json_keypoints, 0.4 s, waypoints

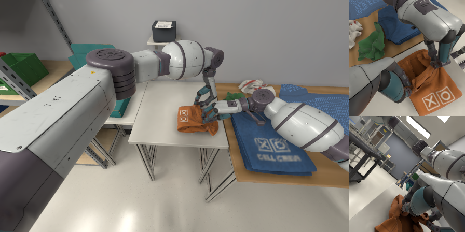R 639 -161 84, 9 56 -83, -6 83 55, 0, tips 21 47 154, 30 65 156, 5 60 155. L 774 -135 75, -8 59 -80, 5 80 59, 1, tips 22 -48 152, 30 -69 153, 6 -70 153. Base. Head 0 48. Camera 217 0 583, 67 0 -74, 0 -100 0
{"right": {"points": [627.9, -228.2, 182.7, 639.9, -169.8, 78.1, 638.6, -153.1, 89.1], "thumb": [21.3, 47.4, 154.3], "index": [30.3, 64.9, 155.6], "middle": [5.2, 60.1, 154.6]}, "left": {"points": [784.0, -206.4, 171.5, 774.3, -126.8, 81.6, 773.2, -143.5, 69.3], "thumb": [22.3, -48.4, 151.7], "index": [29.8, -69.0, 153.2], "middle": [6.4, -70.1, 153.2]}, "base": [0.0, 0.0, 0.000], "head": [0.001, 0.839]}

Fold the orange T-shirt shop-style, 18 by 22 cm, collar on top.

{"right": {"points": [626.6, -224.9, 217.7, 638.8, -171.7, 110.4, 637.6, -154.6, 120.6], "thumb": [24.8, 80.3, 140.4], "index": [28.4, 42.1, 146.3], "middle": [6.5, 51.7, 150.0]}, "left": {"points": [785.2, -203.2, 202.7, 775.0, -129.7, 107.9, 774.1, -146.5, 97.1], "thumb": [22.5, -55.6, 149.6], "index": [29.6, -64.0, 151.5], "middle": [6.5, -68.4, 152.5]}}
